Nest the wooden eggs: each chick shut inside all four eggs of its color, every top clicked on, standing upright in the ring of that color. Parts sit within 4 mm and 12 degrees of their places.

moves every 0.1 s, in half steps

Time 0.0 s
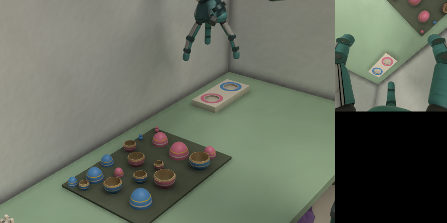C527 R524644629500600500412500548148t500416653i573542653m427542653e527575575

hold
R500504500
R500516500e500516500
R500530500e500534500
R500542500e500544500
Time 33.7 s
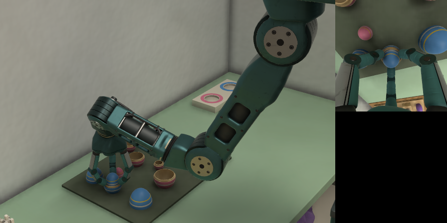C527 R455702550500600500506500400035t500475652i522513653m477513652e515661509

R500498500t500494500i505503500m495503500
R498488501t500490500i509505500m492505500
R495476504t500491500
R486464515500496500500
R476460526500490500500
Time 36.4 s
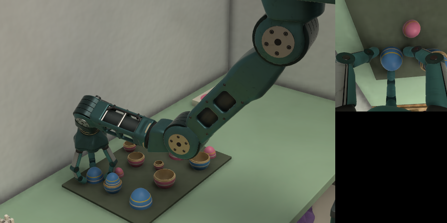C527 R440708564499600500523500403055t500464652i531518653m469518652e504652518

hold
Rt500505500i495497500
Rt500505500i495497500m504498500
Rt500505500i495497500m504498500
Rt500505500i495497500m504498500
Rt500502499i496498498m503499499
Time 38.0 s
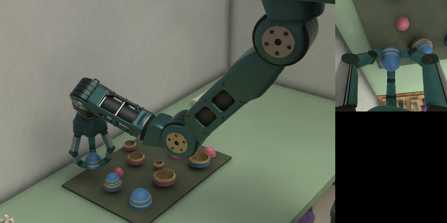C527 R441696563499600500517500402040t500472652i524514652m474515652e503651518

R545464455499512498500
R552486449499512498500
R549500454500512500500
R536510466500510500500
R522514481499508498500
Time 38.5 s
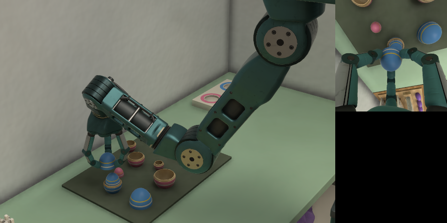C527 R453689551499600501505501400040t500472652i524514652m474515652e511658511

R510512491499506498500
hold
hold
R500500500
hold
R502508499
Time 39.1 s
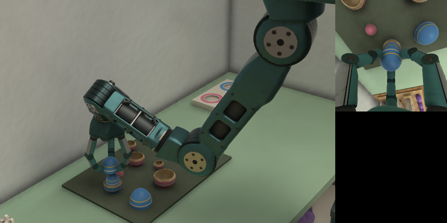C527 R454691550500600500503500400040t500472652i524514652m474515652e512659510

R504522499
R504536499498502499500
R502542499
R500536500500500500500
R499524498
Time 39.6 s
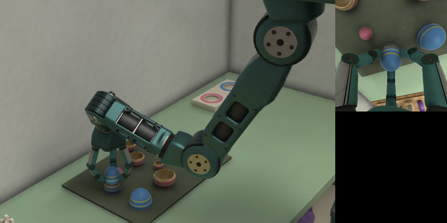C527 R455699550501600499502499400040t500472652i524514652m474515652e514660509

R499518498
R502518499
R502516499
hold
hold
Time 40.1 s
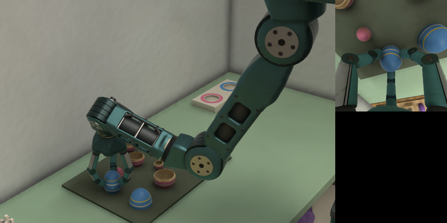C527 R455702549500600500502500400040t500472652i524514652m474515651e515661509

R500514500t500510496i487492494m512492495
R500516500t500516493i479488490m520488491
R500520500t500519492i476486488m523487489
R502524499
Ri476486488
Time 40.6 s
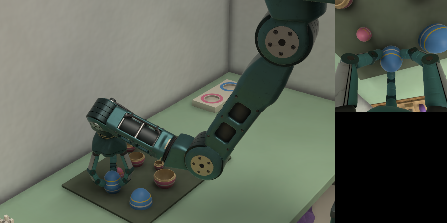C527 R455703550499600500502500400039t500473651i524514652m475515651e515661509

hold
hold
R502514499t500515494i480488490m519489492
R502506499t500513496i482490493m517490494
R500504500t500512496i484491494m515491495
R500500500t500510496i486492494m513492495
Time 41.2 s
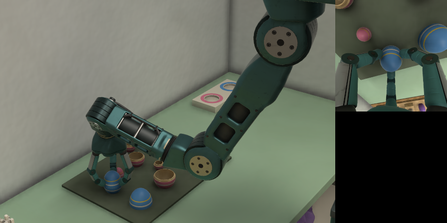C527 R455702550500600500502500400040t500473652i524514652m475515651e515661509

R502492499t500510497i486492495m512493496
R502478499t500509497i487492495
R502452501i488493495m511493496
R510434505
R536436516t500509497m511494496
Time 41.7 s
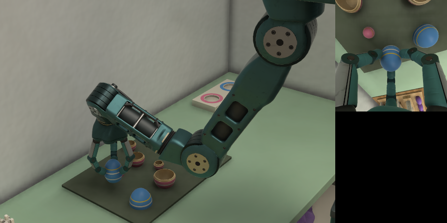C527 R457691550500600500502500400040t500472652i524514652m474515652e513660510

R565450531
R585472540t500508497i489493495
R592490542
R593498541m510494496
R593500541
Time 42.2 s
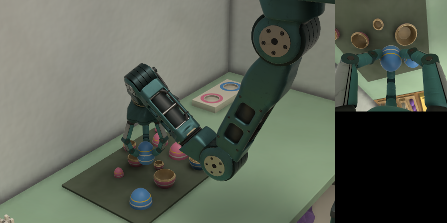C527 R480686561500600499502499400040t500472652i524514652m474515652e524664512

R594500543
R594502543
R594502543
R592502542
R582504536
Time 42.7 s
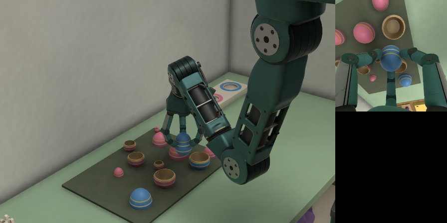C527 R503686571500600499502499400040t500472652i524514652m474515652e537667512

R565506529
R543510519
R524512512
hold
R502502501
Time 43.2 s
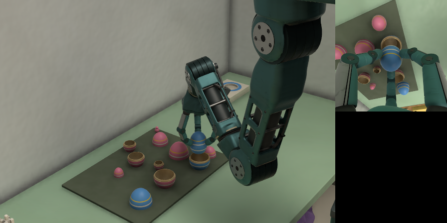C527 R514689576500600500502500400040t500472652i524514652m474515652e541668511

hold
hold
R502520499
R506540500
R506548500502500501500
R502546499
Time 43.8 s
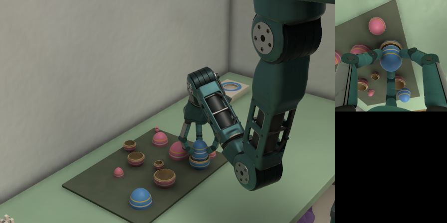C527 R514696576500600500502500400040t500472652i524514652m474515652e544669508

R500534500
R500518500500500500500
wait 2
R500500500
hold
Rt500506498i492495497m508495497
Rt500502499i497498499m503498499
R500502500t500499500i501500500m499500500
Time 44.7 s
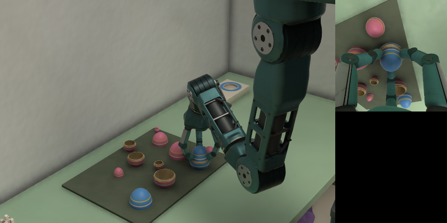C527 R514701576500600500502500400041t500472652i524514652m474515652e545669506

Rt500499500m499501500
Rt500498500i501501500m498501500
Rt500498500i502501500m498501500
R500496500t500494500i506504500m495503500
R498484499t500490500i510506500m492505500
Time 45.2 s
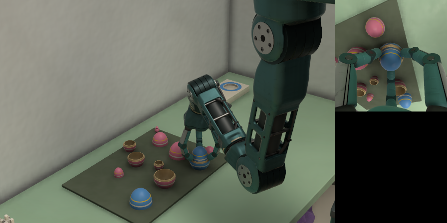C527 R514701576500600500502500400048t500468652i527516652m471517652e545669506

R491472492500498500500m494504500
R477466478500496500500t500494500
R462464461500496500500
R447476447500496500500
R437490435498496501500
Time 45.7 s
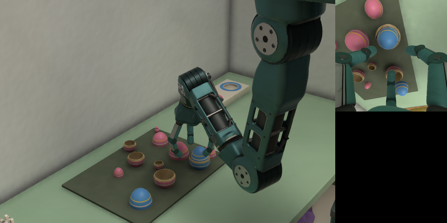C527 R507693569500600501505501400065t500459652i536521653m465520652e543669506

R434498432498496501500
R432498432500496500500
R432500432500496500500
R432500432498496501500
R432502432
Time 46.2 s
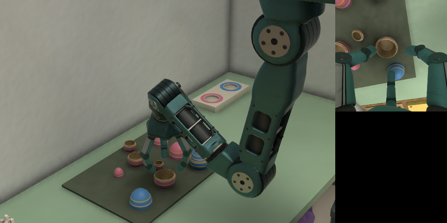C527 R488692550500600501509501400065t500459652i536521653m465520652e538669503

R435502434498496501500
R443504442
R453508453498496501500
R468510468
R482510482500498500500
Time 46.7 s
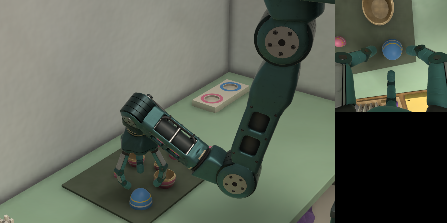C527 R475694536500600500512500401065t500459652i536521653m465520652e532667501

R493506492500498500500
hold
hold
hold
R501522502
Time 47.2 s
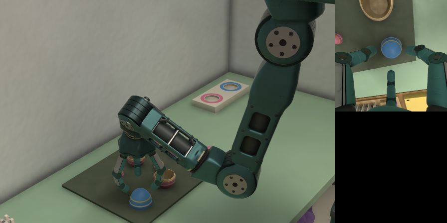C527 R473695535500600500513500401065t500459652i536521653m465520652e532667501

R501544502
R502554499
R502550499
R500538500
R500522500
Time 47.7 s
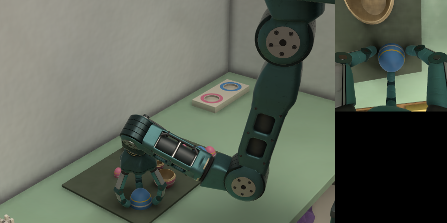C527 R474707535500600500513500401065t500459652i536521653m465520652e536668499

R500508500
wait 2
Rt500504500i496497500m504498500
hold
Rt500504500
Rt500504500i496497500m504498500
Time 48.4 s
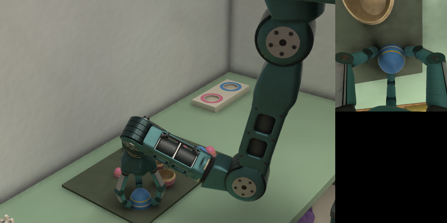C527 R474708535500600500513500401058t500463652i532519653m468519652e537668499

Rt500504500i496497500
Rt500504500i496497500m503498500
Rt500500501i499499499m501500500
Rt500503499i495497498m505497499
Rt500507498i491495497m509495497
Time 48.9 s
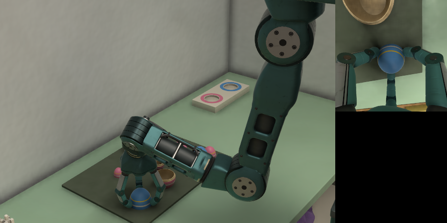C527 R474708535500600500513500401052t500465653i530517652m470517652e537668499

Rt500509497i489493496m511493496
R500494500
R500480500m510494497
R500460500
R500442500500502500500
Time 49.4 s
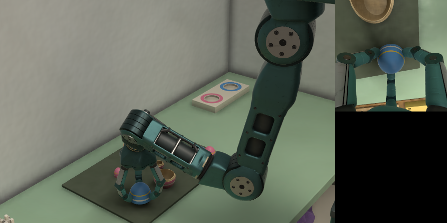C527 R474702535500600500512500401051t500466652i529517652m471517652e535668500

R506428507500504500500i490494497
R518420520500504500500
R537432539500504500500
R557460558
R568484570499504498500
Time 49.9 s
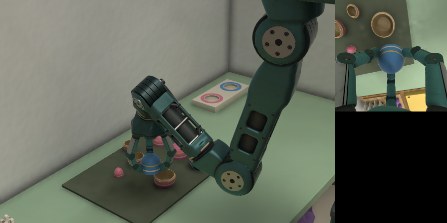C527 R483686545499600500509500400051t500466652i529517652m471517652e532667503

R571496573
R570500573500504500500
R569500571500504500500
R569500571502504499500
R571502573502504499500
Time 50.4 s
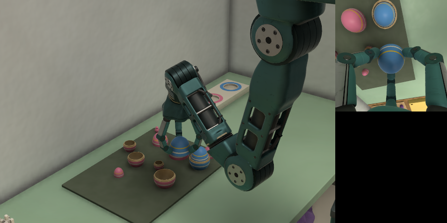C527 R502686564499600500505500400051t500466652i529517652m471517652e539668508

R566504568
R554506557500504500500
R539508541502504499500
R526512526
R514510513502502499500
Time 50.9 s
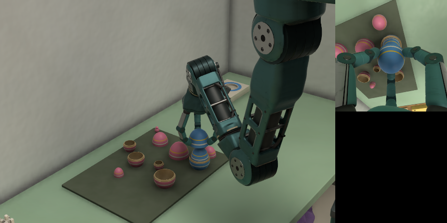C527 R514688576499600500503500400051t500466652i529517652m471517652e541668511

hold
hold
hold
R499518498499500498500
R499536498
R499546498
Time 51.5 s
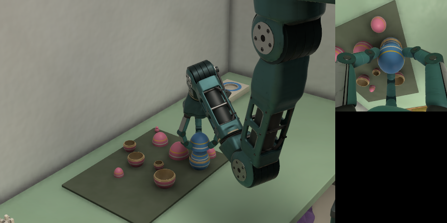C527 R514692576500600500502500400051t500466652i529517652m471517652e543668509

R499546498
R500534500
R500522500
R500518500
R500518500
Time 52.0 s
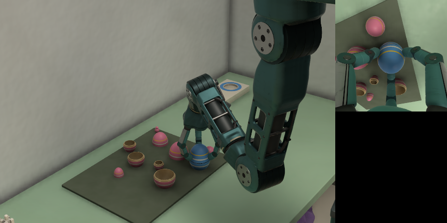C527 R514701576500600500502500400051t500466652i529517652m471517652e545669506

R500512500
R500512500
hold
hold
R500514500t500513496i483491494m516490494
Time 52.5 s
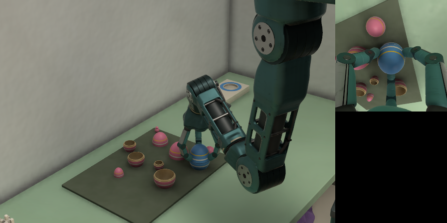C527 R514701576500600501502501400050t500467652i529517652m471517652e545669506

R500518500t500518493i477487490m523486490
R500522500i476487490m523486490
R500522500t500518493m523486490
R500522500t500518494i476486490
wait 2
R500514500t500515496i480488493m519489493
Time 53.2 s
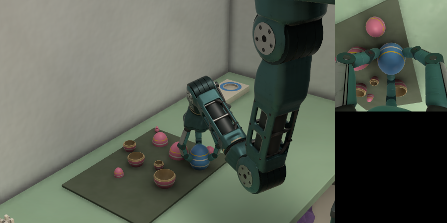C527 R514701576500600501502501400049t500467651i529517651m471517651e545669506

R500506500t500512497i482490494m517490495
R500504500t500511497i485491495m515492495
R500502500t500510497i486492495m513492496
R500494500t500509497i487492496m513493496
R500482500i488493496m512493496
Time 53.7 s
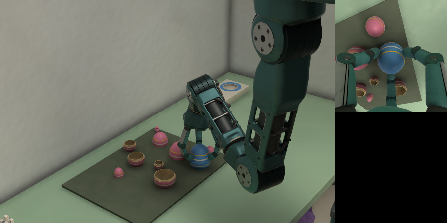C527 R514701576500600500502500400050t500467652i529517652m471517652e545669506

R500458500t500508497m511493496
R499440502t500508498
R500432521i489493497m511494497
R502434541
R503454566t500508498m510494497
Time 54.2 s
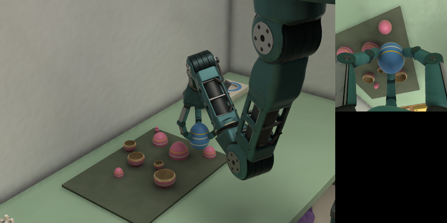C527 R514685582500600500502500400050t500466652i529517652m471517652e540667515

R501478583
R502492591
R503500589i489494496
R504504576
R502506562
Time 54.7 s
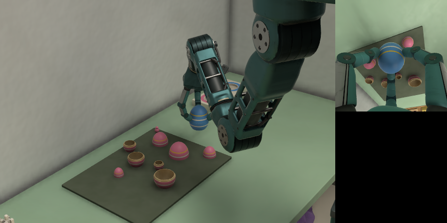C527 R515683603500600499502499400051t500466652i529517652m471517652e536659533

R500510542
R500512523
hold
R501502502
hold
hold
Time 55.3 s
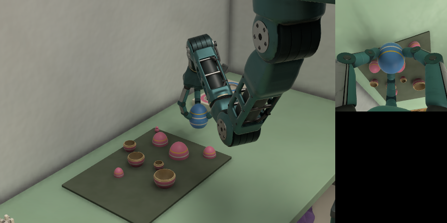C527 R515686610500600500502500400051t500466652i529517652m471517652e536658537

hold
R498498499
R496498499 B500500498
R496500499 B499500497
R496500499 B498500496
R494500500 B498500495
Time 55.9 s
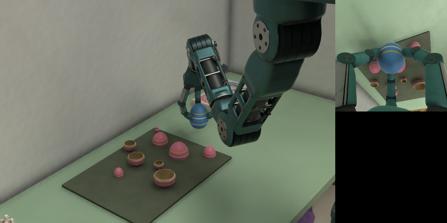C527 R515686610500600500502500400051t500466652i529517652m471517652e536657537

R491498498500498500500 B498500493
R487498500 B498500492
R485500498500498500500 B497500492
R482500497500496500500 B497500491
R480500495500496500500 B497500490
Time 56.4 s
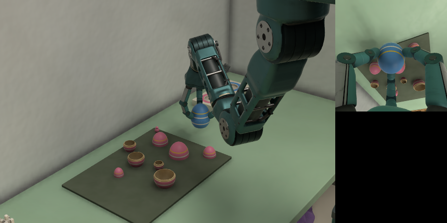C527 R516685610500600500501500400051t500466652i529517652m471517652e537657537

R478498496500496500500 B497500489
R474500497500496500500 B496500488
R474500497500496500500 B495500486
R472498496500496500500 B495500485
R469498494501494502500 B495500485
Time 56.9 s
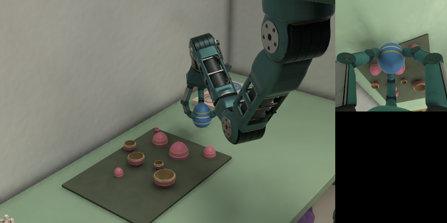C527 R517685611500600500500500400051t500466652i529517652m471517652e539656537

R467500495501494502500 B495500485
R465500494500494500500 B495500483
R463498494500494500500 B494500482
R461500495500494500500 B494500482
R458500493500492500500 B494500481
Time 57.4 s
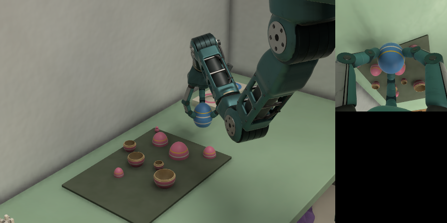C527 R518686611500600500499500400051t500466652i529517652m471517652e540655538

R456498492500492500500 B493500480
R456498492500494500500 B493500479
R454498493501492502500 B493500479
R452500493501492502500 B493500478
R452500491500492500500 B493500478
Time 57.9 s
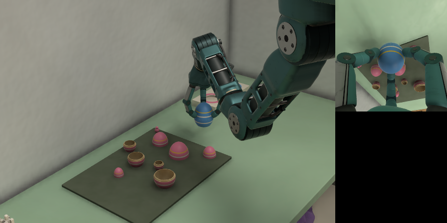C527 R519686612500600500499500400051t500466652i529517652m471517652e543654538

R450500492500492500500 B493500477
R448500492500490500500 B492500477
R447498491500490500500 B492500476
R447498491500490500500 B492500476
R447498491500492500500 B492500475
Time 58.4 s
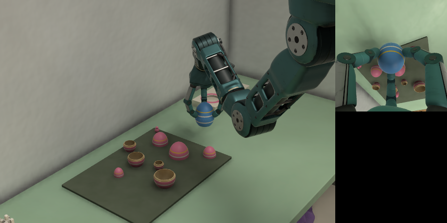C527 R520685612500600500499500400051t500466652i529517652m471517652e545652538

R445500491500492500500 B492500475
R443500490501490502500 B492500475
R443500490501490502500 B492500475
R443498490500490500500t500507498m510493497 B491500475
R443498490500490500500m510493497 B491500475
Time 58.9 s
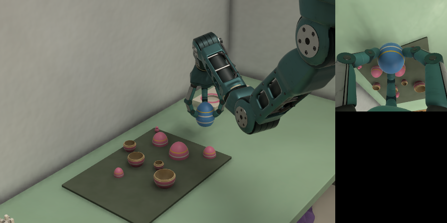C527 R520685612500600500498500400051t500466652i529517652m471517652e547650538

R441498490500490500500m510493497 B492500475
R443500490500490500500m510493496 B492500475
R441500492501490502500m510493496 B492500475
R443500490501490502500m510493496 B492500475
R443498490500490500500m509493497 B492500475
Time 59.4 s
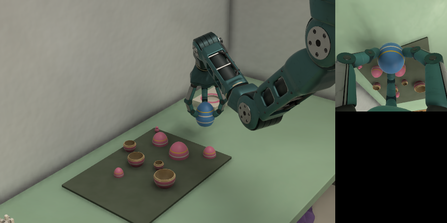C527 R520686612500600500498500400050t500466652i529517652m471517652e548647538

R443498490500490500500m509493497 B491500475
R443498490500490500500m509493497 B491500475
R445500489500490500500i490493496m509493497 B492500475
R443500490501490502500i490493496m509493497 B493500476
R443500490500490500500i490493496m509493497 B493500477
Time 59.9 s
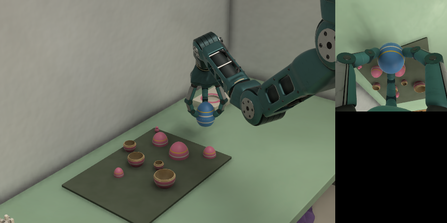C527 R520685612500600500498500400051t500466652i529517652m471517652e550644538

R443500490500490500500i490493496m509493496 B492500478
R445498489500490500500i490493496m509493496 B492500478
R449498488500492500500i490493496m509493496 B493500478
R451498489501492502500i490493496m509493497 B493500478
R452500491501490502500i490493496m509493497 B493500479
